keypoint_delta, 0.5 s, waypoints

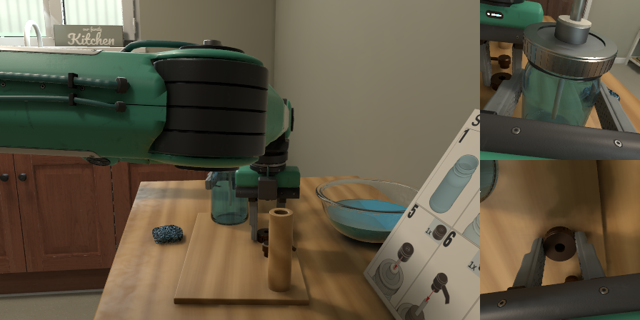R 51 317 746, 0 100 0, 100 0 -6, 34. L -19 257 847, -23 11 -97, -97 0 23, 76. Base. Camera 343, 0 24 97, 100 -1 0

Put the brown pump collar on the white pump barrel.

R499472502534499497466500503 L500501500510500498491499502 B500500500
